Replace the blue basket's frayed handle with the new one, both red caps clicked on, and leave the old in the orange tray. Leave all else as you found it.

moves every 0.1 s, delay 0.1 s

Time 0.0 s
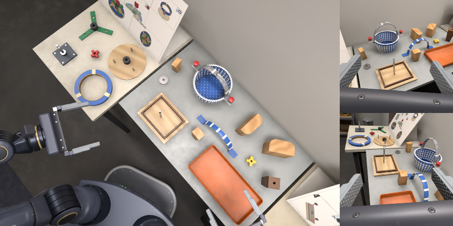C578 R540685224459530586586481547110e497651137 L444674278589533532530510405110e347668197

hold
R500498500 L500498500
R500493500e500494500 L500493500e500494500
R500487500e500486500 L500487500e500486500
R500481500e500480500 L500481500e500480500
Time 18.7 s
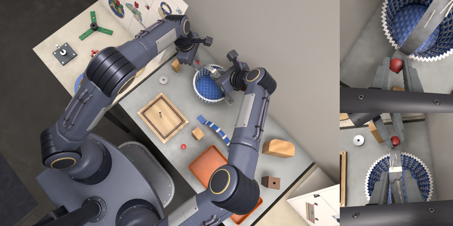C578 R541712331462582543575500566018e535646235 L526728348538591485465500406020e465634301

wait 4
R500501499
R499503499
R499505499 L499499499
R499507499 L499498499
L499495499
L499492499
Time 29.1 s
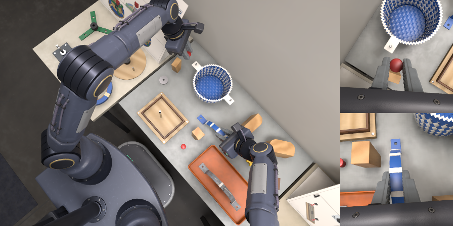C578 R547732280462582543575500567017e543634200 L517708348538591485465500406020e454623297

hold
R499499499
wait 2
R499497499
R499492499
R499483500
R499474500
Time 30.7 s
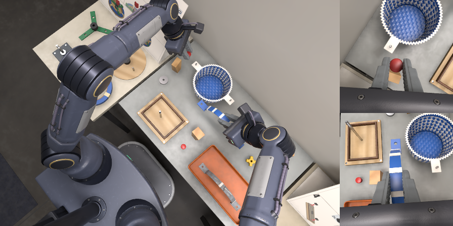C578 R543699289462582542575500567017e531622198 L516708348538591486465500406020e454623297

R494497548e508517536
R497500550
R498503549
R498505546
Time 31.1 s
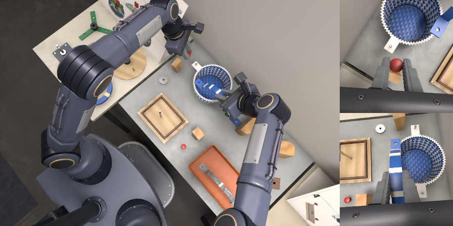C578 R541697310461582542574501567017e533629213 L517708348538591486465500406020e454623297

R498508542
R499510536
R500511526
R500512518
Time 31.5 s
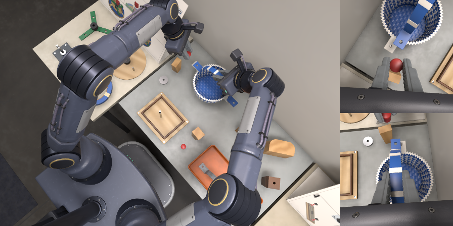C578 R540701328461582542574501567017e533639230 L516708348538591485465500406020e454623296

R500510509
R499507503
R499504500
R500503499
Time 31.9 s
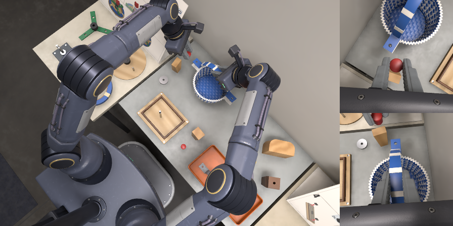C578 R540706332462582543575500567017e533644235 L516708348538591485465500406020e454623296

hold
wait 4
R499499498
hold
hold
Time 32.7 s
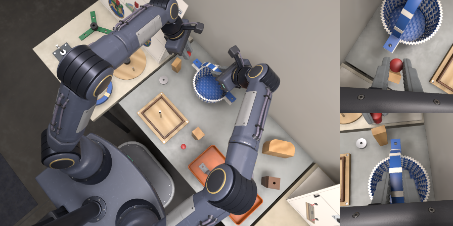C578 R541706331462582543575500567017e533644235 L516708348538591485465500406020e454623297

hold
R500500499
R499501499
R499502499
R499503499
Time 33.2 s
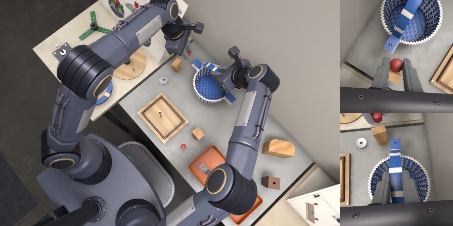C578 R541707331462582543575500567017e533644235 L516708348538591485465500406020e454623297

R499504498
R499505498
R500504499
R500504499
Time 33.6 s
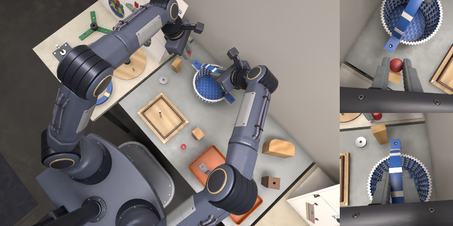C578 R540709331462582543575500567017e534644235 L516708348538591485465500406020e454623297

R500504499
R499504499
R499504499
R499504499
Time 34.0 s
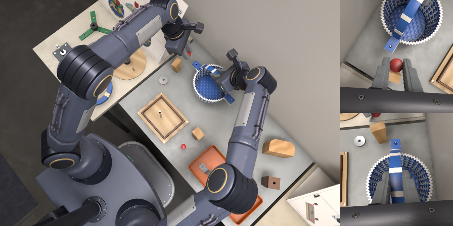C578 R540711331462582543575500567017e534645235 L516708348538591485465500406020e454623297

hold
hold
L504505499
R500500499 L508512499
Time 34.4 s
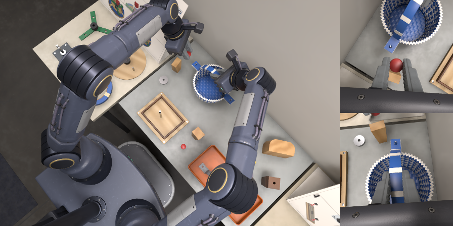C578 R540712331462582543575500567017e534645235 L517708348538591485465500406020e454623297

L514520500
R500501499 L518526500
R500502499 L518527499
R500503499 L513522499
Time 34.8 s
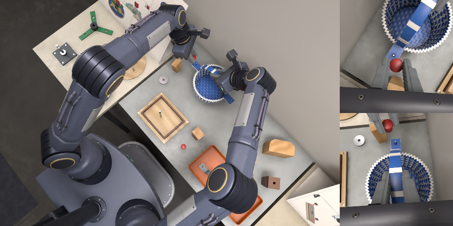C578 R540712331461582543575501567017e534646235 L523718348538591485465499406020e459628299

R499504499 L506515500
R499505499 L502512499
L500509499
L500508499
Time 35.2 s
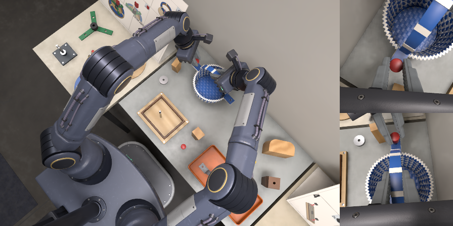C578 R540712331462582543575500567017e534646235 L526724348538591485465500406020e463633301

L500508499
L499508500
L499506500e505504500
L499506500
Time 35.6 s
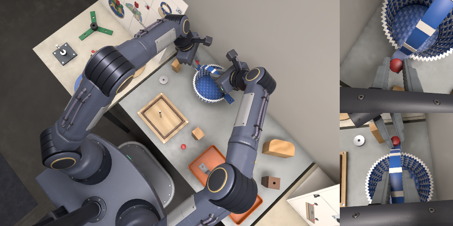C578 R540712331462582543575500567017e534646235 L526728348539591485465500406020e464634302

hold
hold
L499502500
L499500500
L499498500
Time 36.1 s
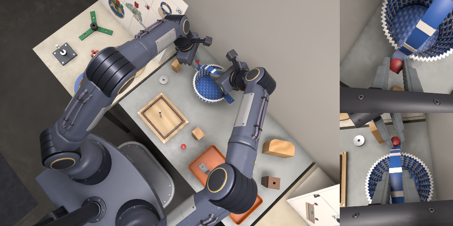C578 R540712331462582543575500566017e534646236 L526728348538591485465500406020e465634302

L499497500
hold
hold
R499504498
R499503498
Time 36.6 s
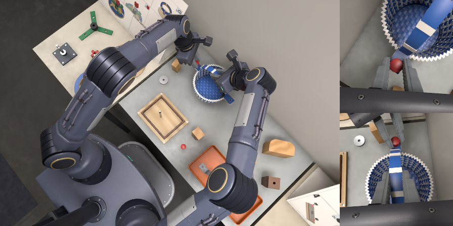C578 R540712331461582543575500566017e534646235 L526728348538591485465499406020e465634301

R500502499 L499498500
R500501499499500500511 L499499500
R499500498
R499498498500500499525 L499500500
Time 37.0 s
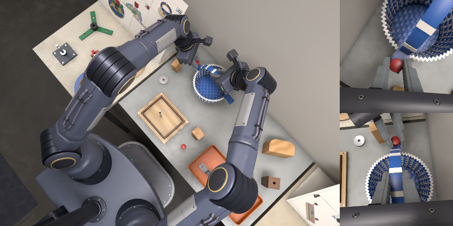C578 R541712331461582543575501566019e534646235 L526728348538591485465500406020e465634301

R501494497
R503490494500500500506
R506485490500500500500
R506481486500501500500
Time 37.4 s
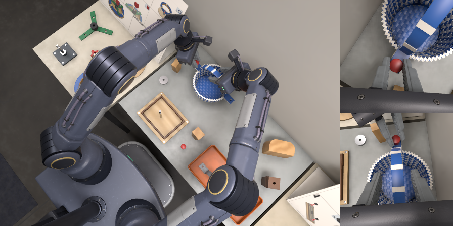C578 R542709330462582542575501566046e534644234 L526728349538591485465500406020e465634301

R501481479500502500500
R495484472499504499500
R487489466499506499500
R480494460498507499500
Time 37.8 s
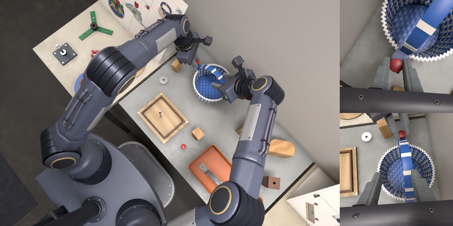C578 R542702320464583544578500563046e533636226 L526728349538591485465500406020e465634301

R476497456498508499500
R475498456498508499500 L499500499
R474501455498508499500
R474505455497508499497
